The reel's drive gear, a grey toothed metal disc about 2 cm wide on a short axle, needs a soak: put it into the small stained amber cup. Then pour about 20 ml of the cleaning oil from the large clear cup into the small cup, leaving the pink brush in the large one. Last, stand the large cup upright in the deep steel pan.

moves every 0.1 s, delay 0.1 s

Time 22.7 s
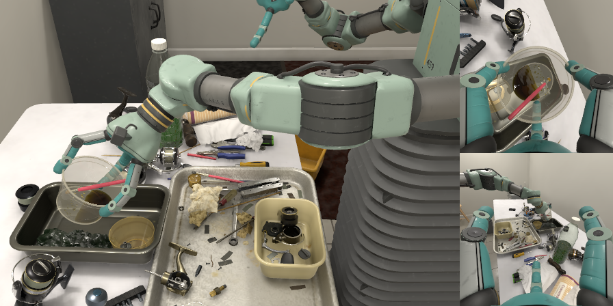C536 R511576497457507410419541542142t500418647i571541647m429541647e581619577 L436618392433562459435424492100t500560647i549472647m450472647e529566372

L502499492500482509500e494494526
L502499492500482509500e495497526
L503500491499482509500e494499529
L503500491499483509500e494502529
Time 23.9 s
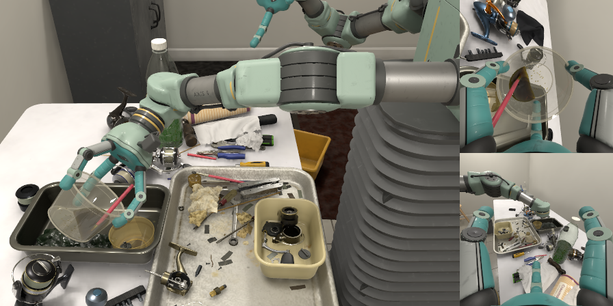C536 R511576498457507410419541542142t500418647i571541647m429541647e581619577 L437618383451541423472409470100t500560647i550472647m450471647e525570396

hold
hold
hold
hold
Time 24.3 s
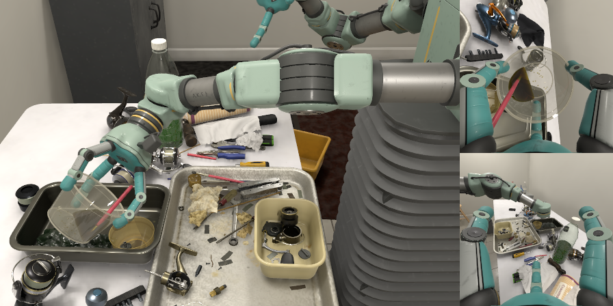C536 R511576498457507410419541542142t500418647i571541647m429541647e581619577 L437618383452540422473409470100t500560647i550472647m450472647e525571398

hold
hold
hold
hold
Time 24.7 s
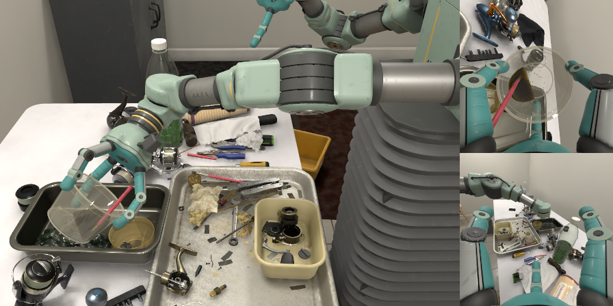C536 R511576498457507410419541542142t500418647i571541647m429541647e581619577 L437618383452540422473409470100t500560647i550472647m450472647e525571398

hold
hold
hold
L502499499500500501500
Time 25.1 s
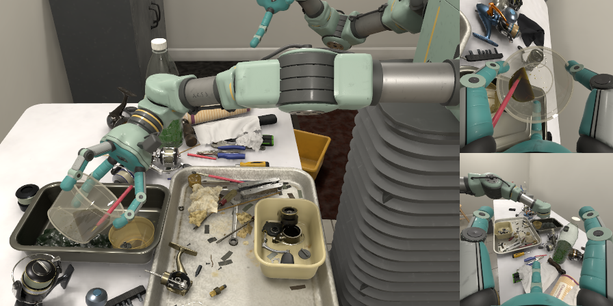C536 R511576498457507410419541542142t500418647i571541647m429541647e581619577 L437618383452540422473409470100t500560647i550472647m450472647e525571398

L503499499499501504500
L504501499497501507500
Re498499499 L505502499496501510500e500502502
L506502500495501512500
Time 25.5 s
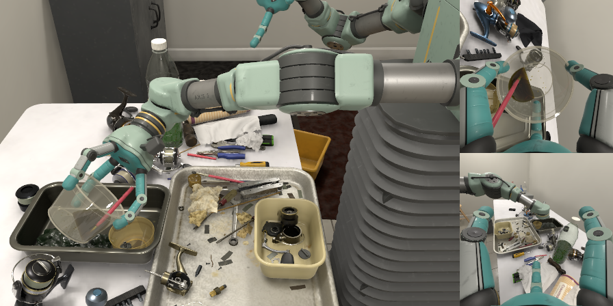C536 R511576498457507410419541542142t500418647i571541647m429541647e581619577 L438618383450536421478407472100t500560647i550472647m450472647e525571397

L505502500495502512500
L505501500495502511500
L504501499496501508500
L504500500497500506500
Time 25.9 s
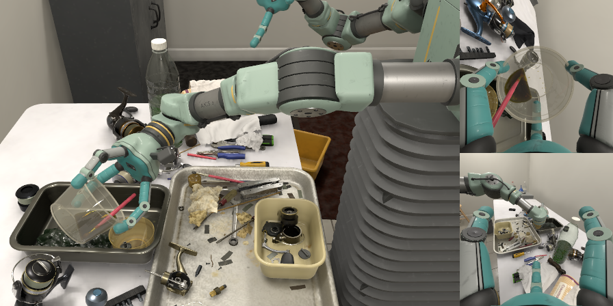C536 R511576498457507410419541542142t500418647i571541647m429541647e581619577 L439619383444524421490403478100t500560647i550472647m450472647e525571397

L503499500498500504500i486506499m513507499
L503498501498500504500
L503498500499500504500
L503498500498500504500
